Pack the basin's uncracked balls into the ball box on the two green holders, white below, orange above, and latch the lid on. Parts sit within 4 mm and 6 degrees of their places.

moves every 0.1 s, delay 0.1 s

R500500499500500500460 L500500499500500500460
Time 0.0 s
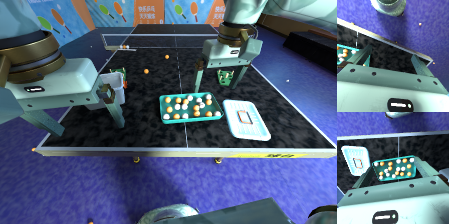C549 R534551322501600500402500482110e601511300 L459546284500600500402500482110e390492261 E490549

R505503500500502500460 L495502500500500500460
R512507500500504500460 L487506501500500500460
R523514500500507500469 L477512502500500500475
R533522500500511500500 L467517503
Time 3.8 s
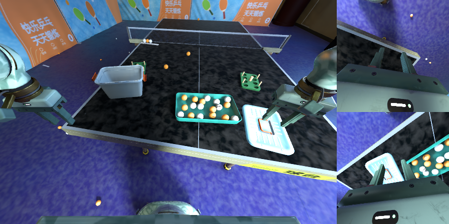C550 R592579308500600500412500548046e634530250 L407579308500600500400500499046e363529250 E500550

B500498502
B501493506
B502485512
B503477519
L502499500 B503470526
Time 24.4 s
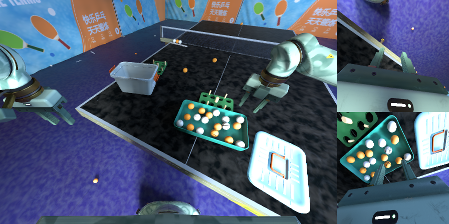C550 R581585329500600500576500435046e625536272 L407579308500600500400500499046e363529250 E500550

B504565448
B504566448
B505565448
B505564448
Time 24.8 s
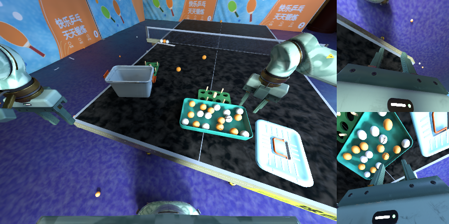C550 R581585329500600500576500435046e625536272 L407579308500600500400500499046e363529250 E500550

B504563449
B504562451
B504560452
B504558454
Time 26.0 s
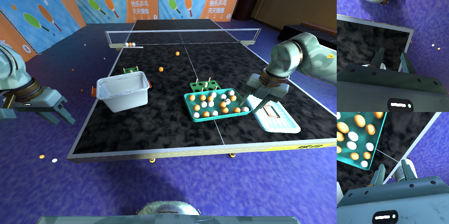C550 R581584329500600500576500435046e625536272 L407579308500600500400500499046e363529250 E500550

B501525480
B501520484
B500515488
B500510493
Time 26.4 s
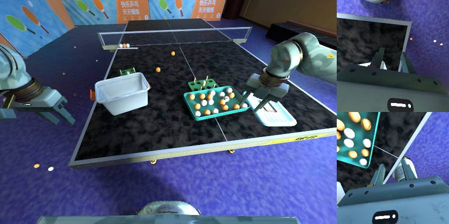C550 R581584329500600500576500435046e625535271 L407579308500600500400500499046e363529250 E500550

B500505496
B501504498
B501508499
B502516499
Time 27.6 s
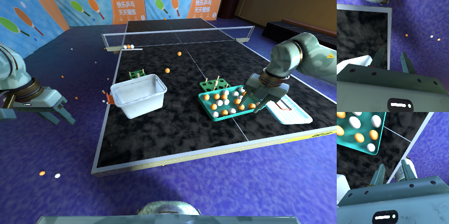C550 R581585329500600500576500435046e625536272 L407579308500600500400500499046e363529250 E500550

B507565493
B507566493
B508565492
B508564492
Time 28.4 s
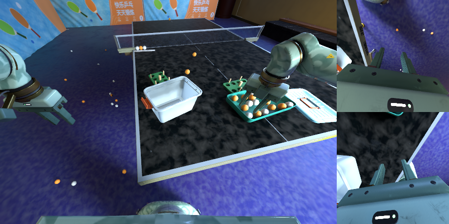C550 R581584329500600500576500435046e625536271 L407580308500600500400500499046e363529250 E500550

B505543495
B504536496
B503529497
B502521498
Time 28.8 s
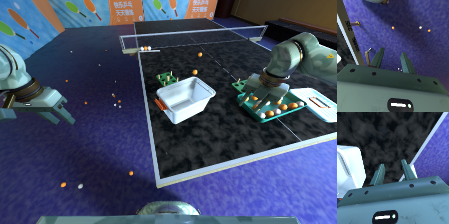C550 R581584329500600500576500435046e625535271 L407580308500600500400500499046e363529250 E500550

B501513499
B501506499
B501504495
B501506488
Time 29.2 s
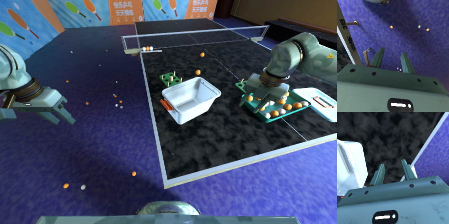C550 R581584329500600500576500435046e625536272 L407580308500600500400500499046e363529250 E500550

B502510479
B502515470
B503520462
B504524454
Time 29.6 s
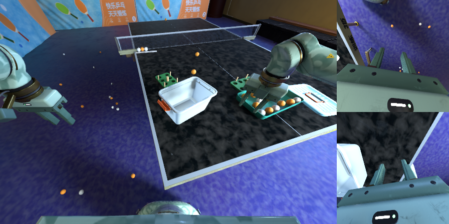C550 R581585329500600500576500435046e625536272 L407579308500600500400500499046e363529250 E500550

B506527447
B506530440
B507533434
B507536429
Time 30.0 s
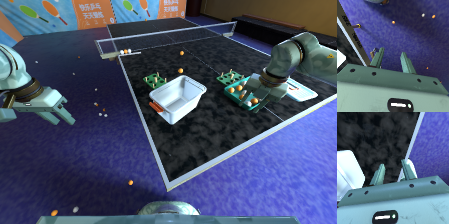C550 R581585329500600500576500435046e625535271 L407579308500600500400500499046e363529250 E500550

B508538425
B509540421
B509541419
B509542417
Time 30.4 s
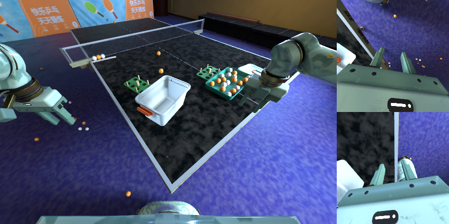C550 R581584329500600500576500435046e625536272 L407579308500600500400500499046e363529250 E500550

B509542417
B509542417
B509541419
B509540421
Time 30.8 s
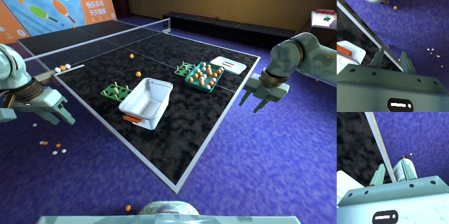C550 R581584329500600500576500435046e625536272 L407579308500600500400500499046e363529250 E500550

B509538424
B508536428
B507534433
B506531439
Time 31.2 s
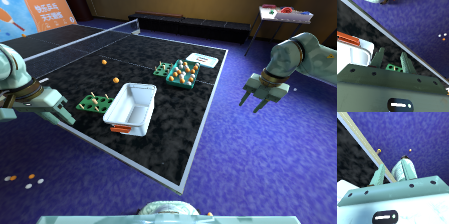C550 R581584329500600500576500435046e625536271 L407579308500600500400500499046e363529250 E500550

B505527446
B504524453
B504520461
B503516469
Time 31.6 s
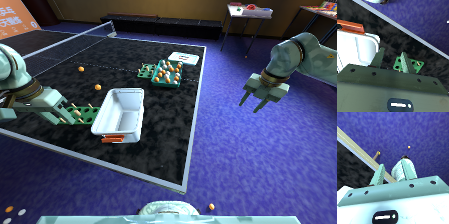C550 R581584329500600500576500435046e625536271 L407579308500600500400500499046e363529250 E500550

B502511478
B501507486
hold
hold
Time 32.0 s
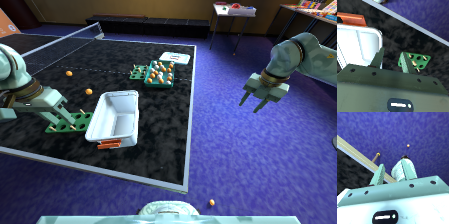C550 R581584329500600500576500435046e625536271 L407579308500600500400500499046e363529250 E500550

L499500501500500500490 B500500500
L491501506
L482503513500499500500
L470505522
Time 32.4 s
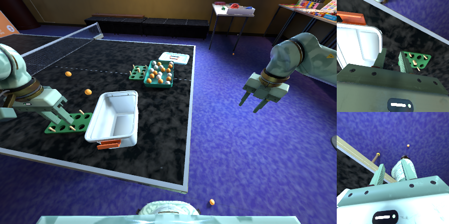C550 R581585329500600500576500435046e625536272 L405580309500600500400500499036e363529250 E500550

L461507529500498500500
L456508532
L455508533501498500500
L455508533501498500500
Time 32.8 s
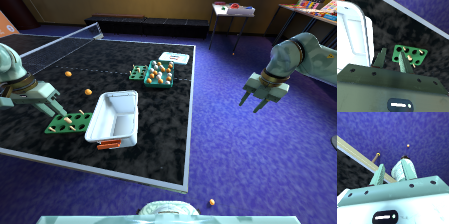C550 R581584329500600500576500435046e625535271 L390583320500600499400500497036e364530253 E500550

L455508534501498501500
L455508534501498501500
L456511533
L462521528501499501500
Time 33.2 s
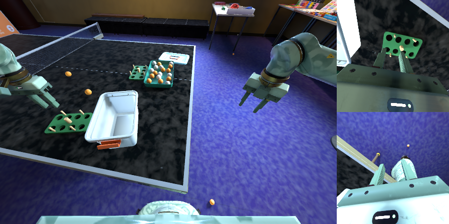C550 R581584329500600500576500435046e625535271 L371586335501600499400501494036e368531262 E500550

L471534521501499501500
L482545513501499501500e513515521
L490550507
L495542504
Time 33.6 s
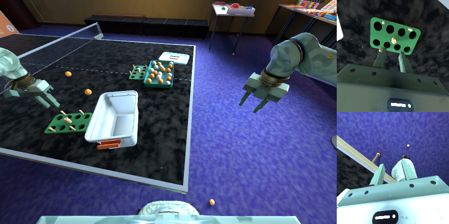C550 R581585329500600500576500435046e625536271 L358600344501600499400501493036e374536274 E500550

L497531502
L499516501
L500506500
hold
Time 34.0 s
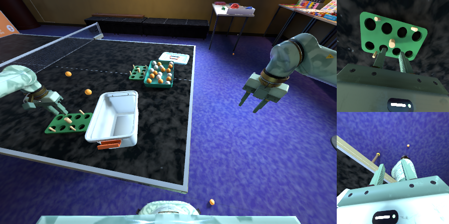C550 R581585329500600500576500435046e625536271 L356614345500600500400500493036e377542278 E500550

hold
hold
L502506495
L504513491
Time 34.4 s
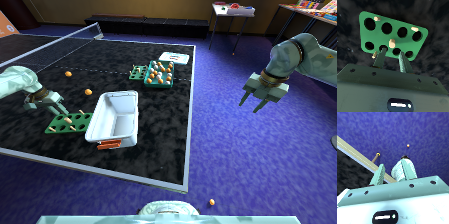C550 R581585329500600500576500435046e625536271 L357614345500600500400500493036e377542278 E500550

L503518492
L502520496
L500520499
L500518499
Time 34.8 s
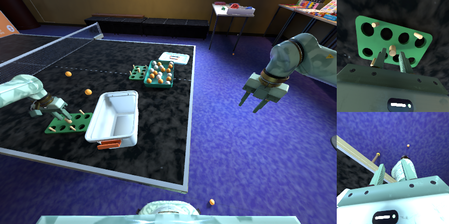C550 R581585329500600500576500435046e625536272 L358622343500600500400500493036e376545276 E500550

L500510499
hold
hold
L500500500500500500464
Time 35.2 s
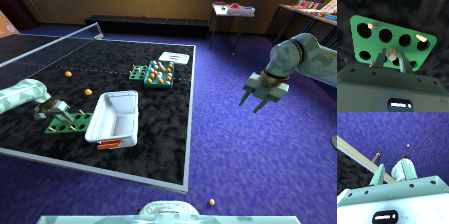C550 R581585329500600500576500435046e625536272 L358626343500600500400500493036e377547277 E500550

hold
hold
hold
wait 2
L500490499
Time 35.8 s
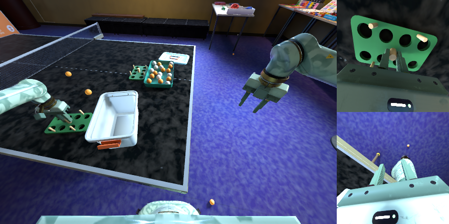C550 R581585329500600500576500435046e625536272 L357626343500600500400500493019e377548277 E500550

L500479499
L500464500
L501453500
L500447499
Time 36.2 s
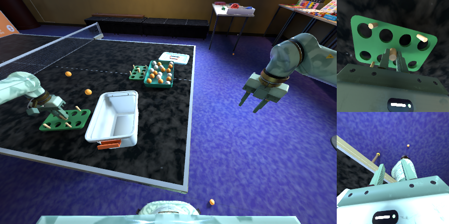C550 R581585329500600500576500435046e625536272 L358616343500600500400500493019e375544275 E500550

L500446499e494477494
L500446500e497477497
L501447500e499479498
L507450496500501500500e497481494
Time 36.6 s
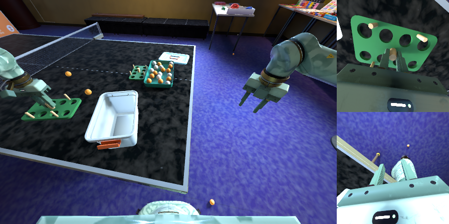C550 R581584329500600500576500435046e625535271 L358593342500600500400500492019e372534271 E500550

L516457491e494484489
L529474484e490490481
L540490479
L546498476
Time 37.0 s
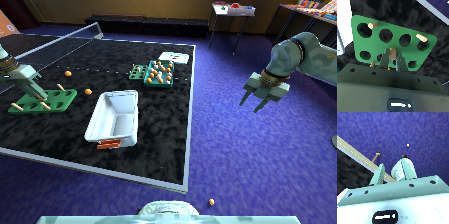C550 R581584329500600500576500435046e625535271 L366578338499600501400499493019e370527266 E500550

L548500475
L548501474
L548501475
L548501475
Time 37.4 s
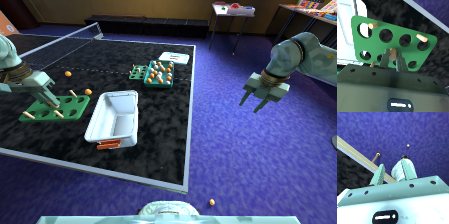C550 R581584329500600500576500435046e625535271 L386579328499600501400499493019e366528258 E500550

L547500475
L547500475
L545500477
L536500481
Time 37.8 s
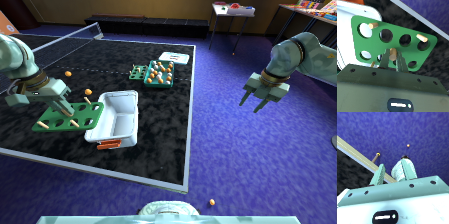C550 R581584329500600500576500435046e625535271 L406579318500600501400500493019e365527257 E500550

L525500486
L514500492
hold
L502499499
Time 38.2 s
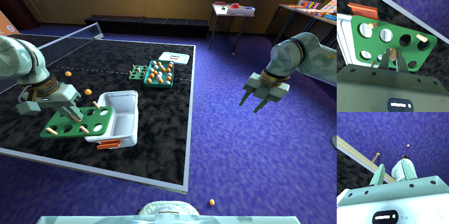C550 R581584329500600500576500435046e625535271 L415579313500600500400500493019e366526259 E500550

hold
hold
hold
B500498500
B499492499
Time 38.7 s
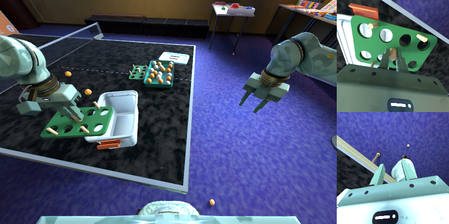C550 R581584329500600500576500435046e625535271 L415579313500600500400500493019e366526259 E500550

B499483497
B498474496
B498465495
B497458494
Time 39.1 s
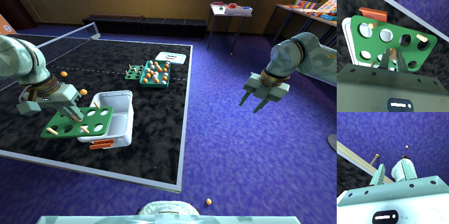C550 R581584329500600500576500435046e623535272 L415579313500600500400500493019e365526259 E500550

B497452493
B496448492
B496445491
B496443491
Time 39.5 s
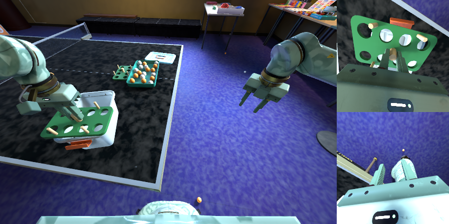C550 R581584329500600500576500435046e622535272 L415579313500600500400500493019e363526259 E500550

B496442491
B496443491
B496445492
B496449493
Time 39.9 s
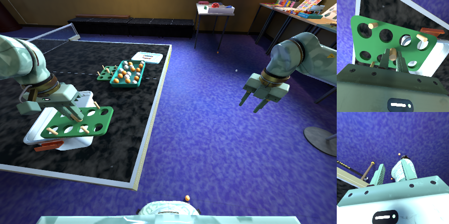C550 R581584329500600500576500435046e622535272 L415579313500600500400500493019e363526259 E500550

B496455493
B497462494
B498469495
B499478497
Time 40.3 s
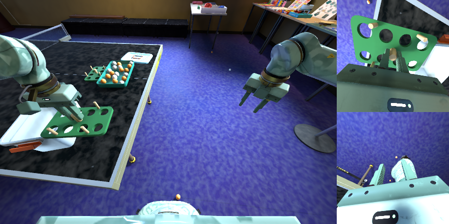C550 R581584329500600500576500435046e623535272 L415579313500600500400500493019e364526259 E500550

B499487498
hold
B501499501
B503499504
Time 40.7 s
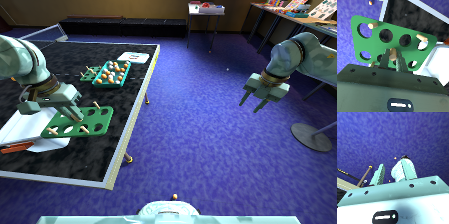C550 R581584329500600500576500435046e625535271 L415579313500600500400500493019e366526259 E500550

B504497506
B506495508
B508494510
B509493512
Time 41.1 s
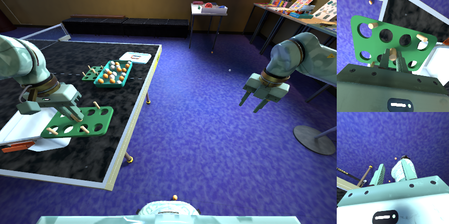C550 R581584329500600500576500435046e625535271 L415579313500600500400500493019e366526259 E500550

B510492514
B512491517
B513490519
B515489521
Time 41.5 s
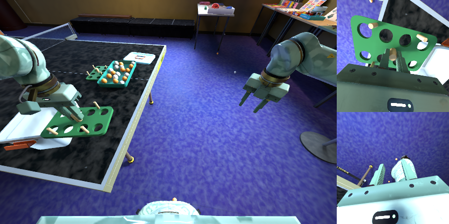C550 R581584329500600500576500435046e625535270 L415579313500600500400500493019e366526259 E500550

B516488522
B518487524
B519486526
B520485528
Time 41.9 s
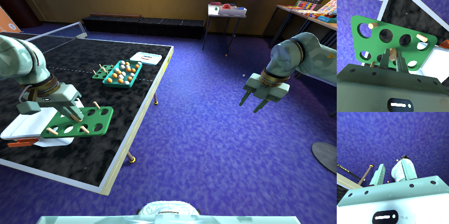C550 R581584329500600500576500435046e625535269 L415579313500600500400500493019e366526259 E500550

B521484530
B523483531
B524483532
B524482533
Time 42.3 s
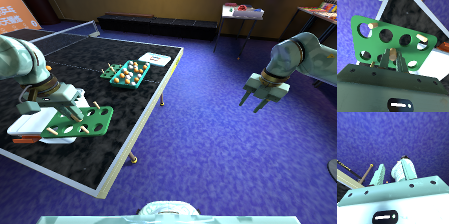C550 R581584329500600500576500435046e625535269 L415579313500600500400500493019e366526259 E500550

B525482535
L500499499 B526481536
B527480537
B528480538
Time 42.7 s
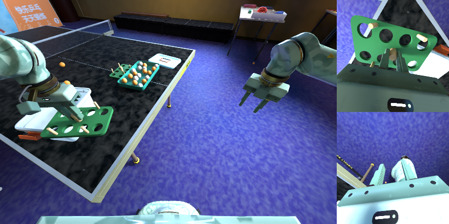C550 R581584329500600500576500435046e625535268 L415579313500600500400500493019e366526259 E500550

B528480539
B529479539
B529479540
B529479540
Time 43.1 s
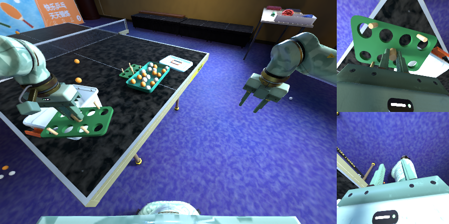C550 R581584329500600500576500435046e625535268 L415579313500600500400500493019e366526259 E500550

B530479540
B530478541
B530478541
B529478541
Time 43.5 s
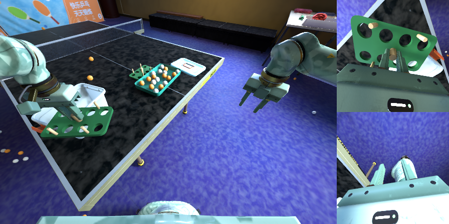C550 R581584329500600500576500435046e625535268 L415579313500600500400500493019e366526259 E500550

B529479540
B529479540
B529479540
B529479539
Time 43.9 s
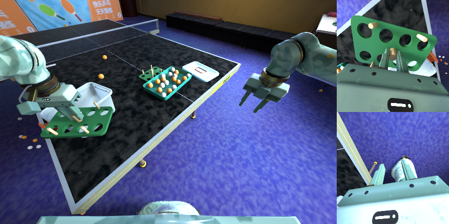C550 R581584329500600500576500435046e625535268 L415579313500600500400500493019e366526259 E500550

B528480538
B527481537
B527481537
B526481536
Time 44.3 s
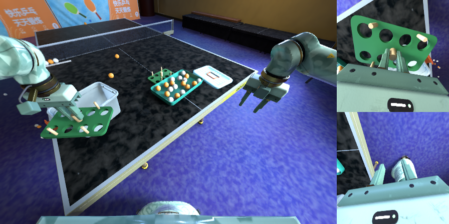C550 R581584329500600500576500435046e625535268 L415579313500600500400500493019e366526259 E500550

B525481534
B524482533
B523483532
B522484530
